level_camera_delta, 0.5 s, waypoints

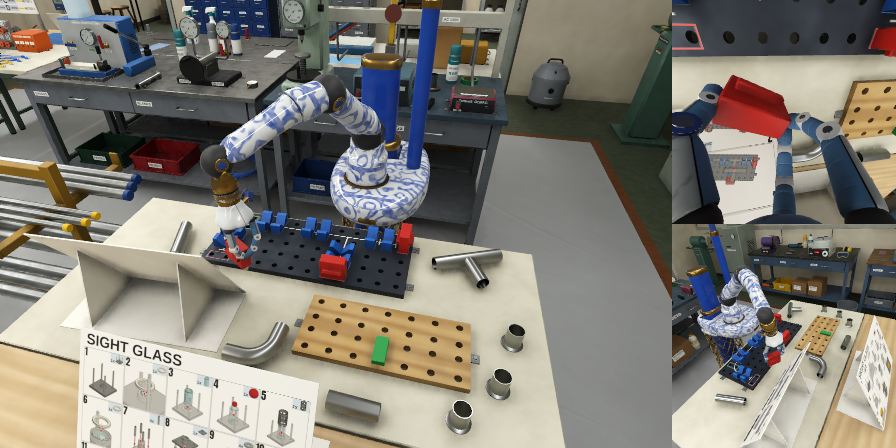R -241 689 797, 13 99 -10, 70 -16 -69, 48, tips 0 -79 145, 8 5 147, -7 5 146. Base. Camera 818, -1 60 80, 100 1 0

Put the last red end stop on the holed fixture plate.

R442511580500457497484t500515504i495490495m506490494 B500500500
